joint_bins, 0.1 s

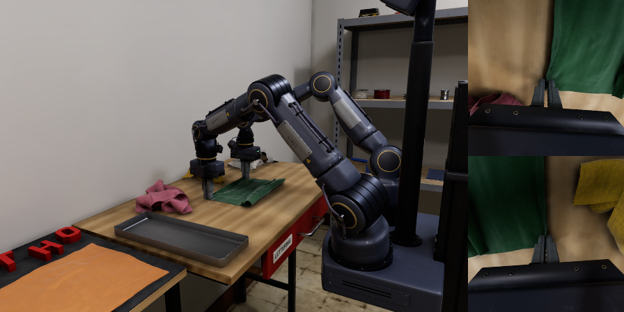R joints -15 44 -5 73 -18 67 -72, 565 -133 814, 0 0 -100, 100 2 0, 2. L joints -20 46 -10 72 -13 67 -71, 567 117 814, 0 0 -100, -100 -2 0, 5. Torso joints 358. Base. Camera -106 1013 1219, 52 -82 -24, -85 -53 -3

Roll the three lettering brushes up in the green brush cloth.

128 128 128 128 128 128 128 7 128 128 128 128 128 128 128 7 128 128 128 128
